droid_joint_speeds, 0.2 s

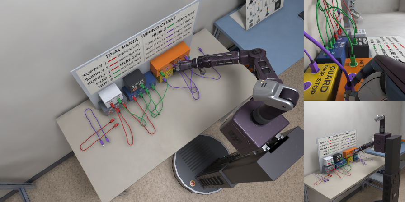R joints 62 43 -92 88 -15 3 36, 582 -64 153, 72 20 -67, 0 96 28, 2, tips 14 29 104, 13 50 105, 6 38 53, -9 35 47, -18 35 43. Torso joints 802. Base. Camera 80 473 1322, 32 -22 -92, -58 -81 -1

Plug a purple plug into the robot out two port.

[0.17, -0.10, -0.16, -0.21, -0.05, 0.19, -0.03, 1.00, 0.000, 0.001, -0.005, -0.002, -0.005, -0.005, 0.000, 0.000, 0.000, 0.000, 0.000, 0.000, 0.000, 0.000, 0.000, 0.000, 0.000, 0.000, 0.00]
